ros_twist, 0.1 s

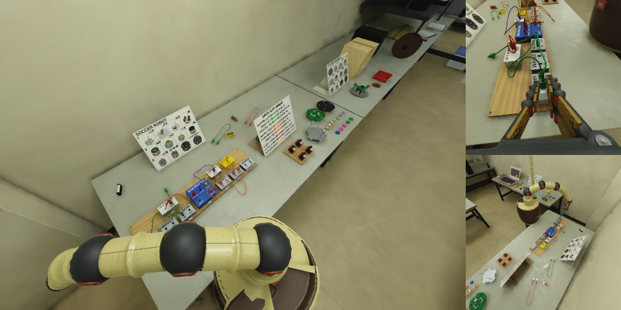R 481 345 106, -6 -81 -59, -100 7 0, 15. Base. Camera 32 148 1076, 44 -42 -79, -69 -72 1

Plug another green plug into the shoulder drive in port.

twist: {linear: {x: 0.008, y: 0.009, z: -0.021}, angular: {x: 0.02, y: -0.02, z: -0.01}}
gripper: {position: 0.000}
cmd_vel: {linear: {x: 0.000, y: 0.000}, angular: {z: 0.00}}
